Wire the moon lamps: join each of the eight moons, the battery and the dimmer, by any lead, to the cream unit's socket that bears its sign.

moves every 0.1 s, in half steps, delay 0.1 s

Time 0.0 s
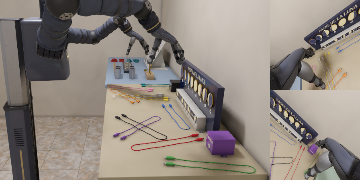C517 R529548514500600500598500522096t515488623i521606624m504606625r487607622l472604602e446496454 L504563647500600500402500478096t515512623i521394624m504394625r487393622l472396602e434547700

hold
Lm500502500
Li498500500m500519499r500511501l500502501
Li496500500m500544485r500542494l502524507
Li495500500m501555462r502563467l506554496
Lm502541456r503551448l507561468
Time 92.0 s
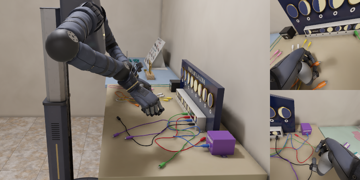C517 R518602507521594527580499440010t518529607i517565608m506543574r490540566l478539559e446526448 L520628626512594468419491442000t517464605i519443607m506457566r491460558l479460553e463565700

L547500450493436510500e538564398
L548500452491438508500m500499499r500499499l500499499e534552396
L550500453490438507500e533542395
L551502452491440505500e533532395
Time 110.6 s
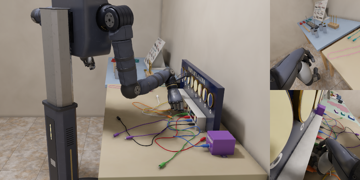C517 R566634594531595505497506400001t516535606i519557608m506545562r490543556l478542551e496592561 L432602701534594496490500401009t517470606i518435608m506457574r490460566l479461560e348516698

R533500497
R535500497501502499500
R533500497
R526498498
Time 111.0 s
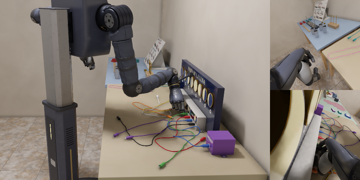C517 R569634594530595503491506401000t514537605i518558609m506545562r490543556l478542551e499591564 L432602701534594496490500401009t517470606i518435608m506457574r490460566l479461560e348516698

R517498498500498497500t508522485i506476480
R510498499500496497500e505498487
R504498499501496499500
R499498499500496500500
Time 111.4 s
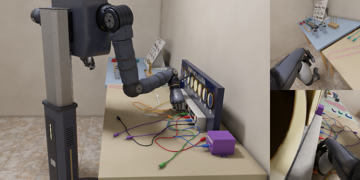C517 R569634594531595504493506400000t513537605i518557609m506545562r490543556l478542551e499591563 L432602701534594496490500401009t517470606i518435608m506457574r490460566l479461560e348516698

R497498497
hold
R501498499500500500500
hold
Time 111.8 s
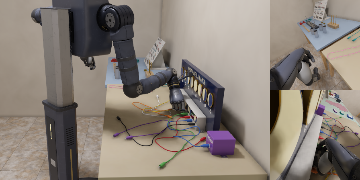C517 R568634594531595504495506400000t515536606i518557609m506545562r490543556l478542551e498591561 L433602701534594496490500401009t517470606i518435608m506457574r490460566l479461560e348516698

Rt504518489i504481486
Rt501506497i501493496
Rt500499500i500501500
Rt500498500i500502500
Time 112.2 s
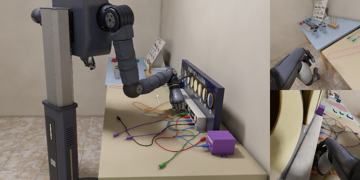C517 R568633594531595505495506400000t515536606i518557609m506545562r490543556l478542551e498591561 L433602701534594496490500401009t517470606i518435608m506457574r490460566l479461560e348516698

Rt501497500i500503500
Rt500496500i499504499
Rt501493500i499506499m500499505r500498504l500498504
Rt502492501m500498507l500499503
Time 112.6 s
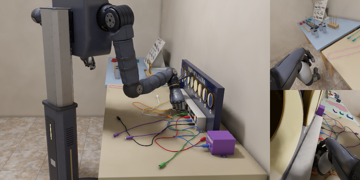C517 R569633594531595505495506400005t515533605i518561608m506545562r490543556l478542551e498591561 L433602701534594496490500401009t517470606i518435608m506457574r490460566l479461560e348516698

Rt503492502m500499508r500498507l501498506
Ri500503500m500500506r500500504l501499503
Rt502496501i500503500m500500505r500500502l500500503
R500506500t501497501m500500502r500500502l500500502
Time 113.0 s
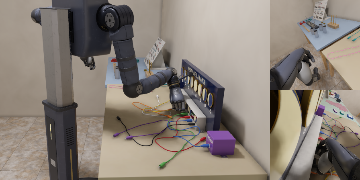C517 R568633594531595505495507400011t518527606i518563607m506543572r490541562l479539556e498591561 L433602701534594496490500401009t517470606i518435608m506457574r490460566l479461560e348516698

R499504499i499503501m500500502
R494494500i499503501r500500502l500500502
R490482498500498500500r500500502
R482474498499486499500t499503500i500501500l501500501
